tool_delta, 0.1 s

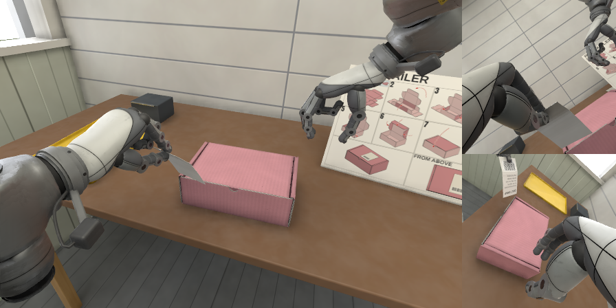R 206 228 462, 0 100 0, -92 0 39, 46, tips 14 20 134, 25 82 135, 7 82 136, -11 44 72. L -108 223 369, 36 64 68, -29 77 -57, 0, tips 17 -42 134, 18 -55 135, 7 -47 76, -11 -43 68. Base. Camera 411, 2 52 85, 100 -3 0

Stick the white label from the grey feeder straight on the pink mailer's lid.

R500500500500500500500t500500500m500500500r500500500 L515479516504496497500t501489496i502510496m500500498r500500497 B500500500
